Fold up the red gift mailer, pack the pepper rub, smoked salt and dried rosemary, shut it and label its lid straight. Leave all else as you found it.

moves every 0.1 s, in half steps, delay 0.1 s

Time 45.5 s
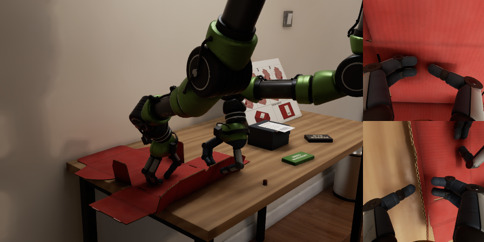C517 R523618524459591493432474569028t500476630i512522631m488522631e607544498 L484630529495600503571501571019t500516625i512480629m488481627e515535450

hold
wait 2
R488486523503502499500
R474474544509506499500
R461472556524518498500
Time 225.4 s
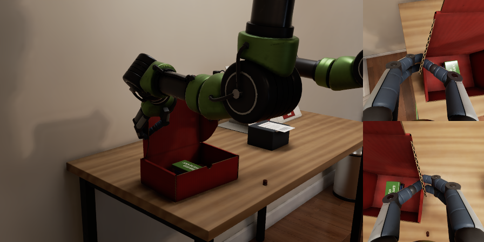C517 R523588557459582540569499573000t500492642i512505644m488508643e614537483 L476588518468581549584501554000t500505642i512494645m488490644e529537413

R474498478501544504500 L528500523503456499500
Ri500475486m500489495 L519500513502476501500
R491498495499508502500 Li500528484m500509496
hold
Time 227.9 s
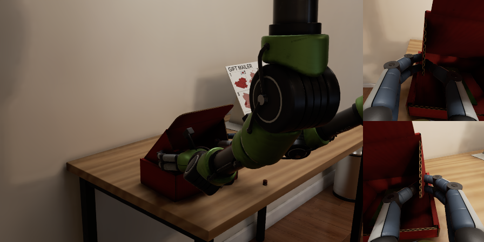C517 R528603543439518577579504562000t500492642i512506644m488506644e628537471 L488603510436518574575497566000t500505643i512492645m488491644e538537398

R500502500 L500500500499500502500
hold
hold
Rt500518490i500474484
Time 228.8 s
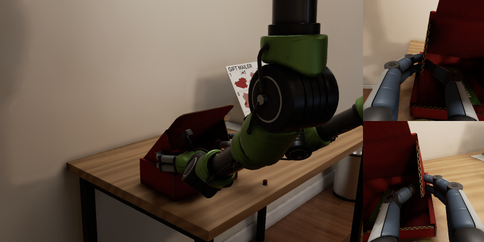C517 R529603543438518577578503562002t500490643i512508645m488509644e628537471 L487603510435517574575497566000t500506643i512493645m488490644e538537398

R530486468483478483500t500490501i500511500m500510501 L504498501
R550484460489470471500t500490502i500514501m500513502
R567486460503466461500t500491502i500514501m500514502
R575490463528466450500i500507501m500507501
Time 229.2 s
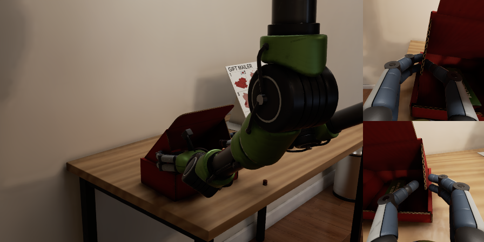C517 R533601538432529567570499571022t500480644i512520646m488520646e633536465 L487603510435517574575497566000t500506643i512493645m488490644e538537398

R573490466552466444500t500497501i500501501m500502501
R554486460561464435500m500499500
R531478449559462428500
R510470442555464422500t500499500i500499500
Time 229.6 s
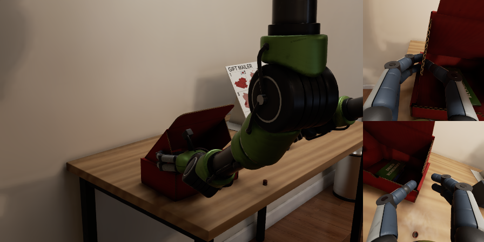C517 R544600531429535561547459578030t500477646i512524647m488524647e638532453 L487603510435517574575497566000t500506643i512493645m488490644e538537398

R498466440553466421500m500499500
R491462442553466421500 Li500531480
R486458444554466419500
R478450448552470425500
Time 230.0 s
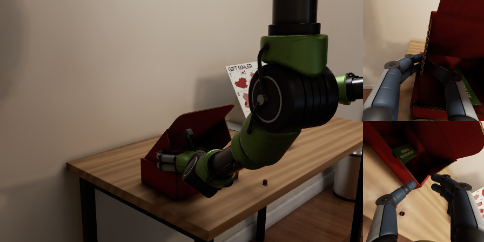C517 R544595520435549559504425566030t500476646i512523647m488523647e651529458 L487603510435517574575497566000t500506643i512493645m488490644e538537399

R463436449543478437500
R445420451533484454500
R427404455518492472500
R411396463509496486500 Lt500480489i500532479
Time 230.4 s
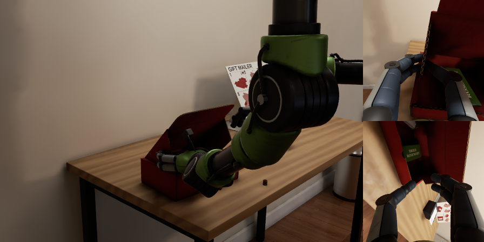C517 R537584512444554563469416545030t500476646i512523647m488523647e650532474 L487603510435517574575497566000t500506643i512493645m488490644e538537398

R403392468
R407412482501500496500
R418454503
R439492517
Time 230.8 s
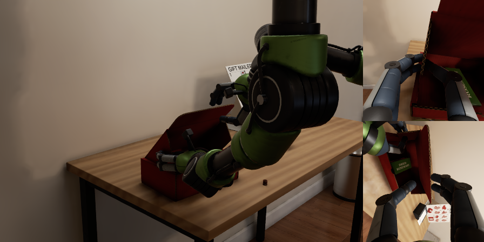C517 R522568508446555564465417543030t500476646i512523647m488523647e633536478 L487603510435517574575497566000t500506643i512493645m488490644e538537398

hold
R486506510
hold
R502500501
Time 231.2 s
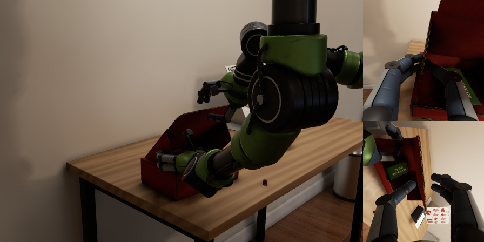C517 R516569510447556564465417543030t500476645i512523647m488523647e624537478 L487603510435517574575497566000t500506643i512493645m488490644e538537398

Li500532478m500506498
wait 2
R495510507504500501500t500505500i500494500m500495500 L503500499t500489494i500519490m500503499
R490522516507500505500 L503500497t500499500i500502500m500501500
R484532522509500505500t500505500i500494500m500495500 L504498495t500501500i500499500m500499500
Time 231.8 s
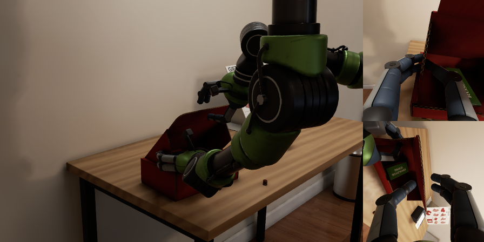C517 R516569510447555564465417542028t500477645i512522647m488522647e624537478 L487603510435517574575497566000t500506643i512493645m488490644e538537398

R486534523508500507500t500505500i500494500m500495500 L507498492498502499500t500502500i500498500m500497500
R490526516t500505500i500494500m500495500 L519492475486508491500t500503499i500497499m500496499
Rt500505500i500494500m500495500 L533486454474514483500t500509500i500492499m500492500
Rt500505500i500499499m500495500 L542478436464520477500t500519501i500481500m500483502
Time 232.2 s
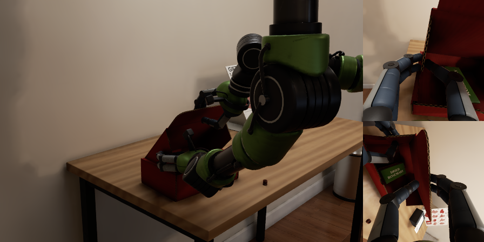C517 R513574514445550566468414539015t500484646i512515647m488516647e624537478 L488603509437520575576497565003t500509643i512490645m488488644e539537396

R503500499t500505500m500498500 L545476427457522472500t500519502i500481501m500484502
R503500499t500505500i500501499m500500499 L530476426450520468500i500487502m500490502
Rt500505500 L502480429439514462500m500496501
Rt500505500 L470480434430508458500
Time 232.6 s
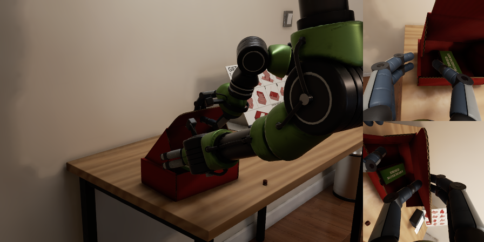C517 R513575514445550567468413538008t500489646i512515647m488514647e624537478 L495600498451544575583498555039t500528645i512472646m488472646e549533384

Rt500504498i500496499m500495499 L438482440420504455500t500501500m500499500
Rt500512493i500488496m500487496 L413482459420500455500t500501500
Rt500520486i500480491m500479491 L397480504437494457500
R504508495502500501500t500523484i500478489m500477489 L391476557457490459500
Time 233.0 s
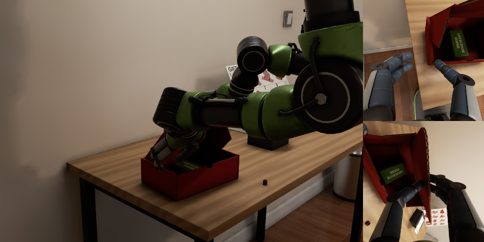C517 R513575514445550567468413538000t500496644i512513646m488512646e624537478 L489597488470580552586499551043t500530645i512470647m488470646e550534391

R512526485508500507500 L391476604477486462500
R522544474515500512500i500479490m500478489 L399480632486486468500
R529558466520500516500 L415496646488490475500
R532566464521500518500t500521487 L435514655487494483500
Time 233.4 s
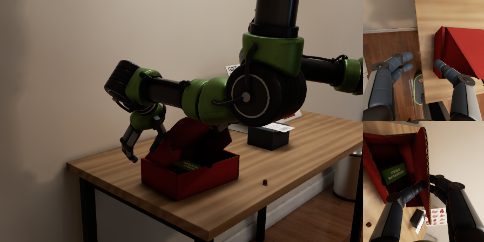C517 R514578513443546569471411535000t500498642i512511645m488511646e627537478 L471595501486593534581491558043t500531645i512470647m488470646e528537413

R530570468524498521500 L455532658485496488500
R526572473527498524500 L482540653486498493500
R523572476531500526500 L529544633488498498500
R520562479536500530500 L577546612493498502500
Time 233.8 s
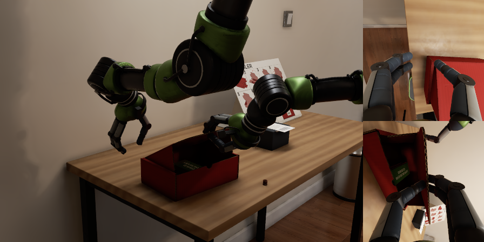C517 R519588508439529574481404522000t500497642i512511645m488511646e633537480 L462599526494597525578489561043t500531645i512470647m488470646e507529438

R511534487542498536500 L610550596496498505500
R503504499549498543500 L618546582498500506500
R490474509552498546500 L603536562
R481458519554498546500 L583526542
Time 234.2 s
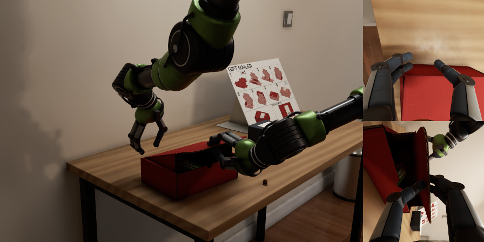C517 R520595506437499578500400499000t500497642i512511645m488511646e629537481 L476607544493598521578493562044t500531645i512470647m488470646e507523452

R474452527556498547500m500477488 L568520528
R470456530552498544500i500477488m500476487 L557514518
R478470520536498530500t500520488 L538508511
R487486508519498517500 L522504504
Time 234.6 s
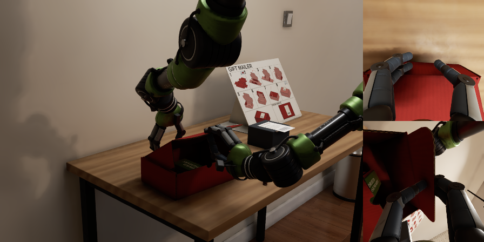C517 R517587511442460571525408469000t500498642i512513647m488512647e618538478 L488611550492598520578494562044t500531645i512470647m488470646e511522456

R492506504508498507500
R492520504t500519489m500474486
R491526507499498497500 Lm500502500
R490530511496498494500 Lm500503500
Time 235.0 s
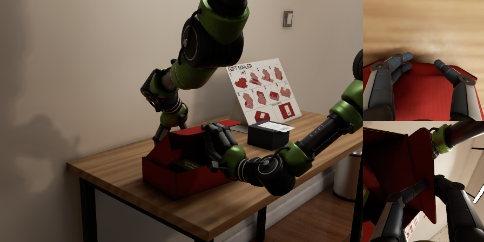C517 R515587512445450567532413462000t500499641i512513647m488512647e611537477 L491612551492597521578493562045t500531645i512470647m488468647e512522457

R486532514491500490500t500516490i500476487m500474486 Lm500504500
R483532517485500488500
R483528519480500484500 Lm500504500
R483522517478500484500t500519488i500478489m500475487
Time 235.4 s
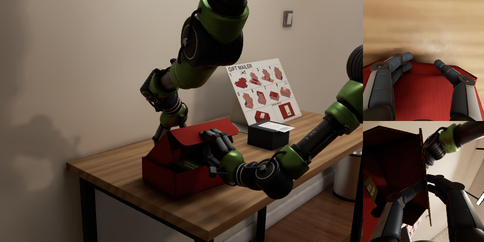C517 R514592514443455568529411465000t500497642i512511645m488511646e608537477 L491612552492597521579493561044t500531645i512470647m488468647e512521457

hold
R494510506490498492500t500523486i500480490m500476488 Lm500504499
Lm500505499
R494506504
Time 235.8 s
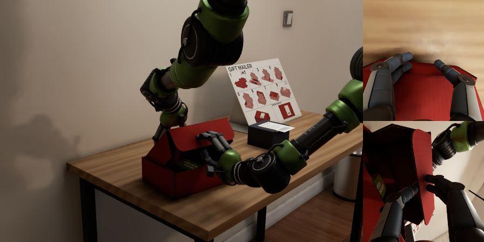C517 R512594515441463572523407471000t500494644i512511645m488512645e610537477 L491611552492597521579493561044t500531645i512470647m488469647e512521457

hold
hold
R508502490490504492500t500522486i500482491m500478489
R521500478484508486500t500511495i500491497m500489496 Lm500505499
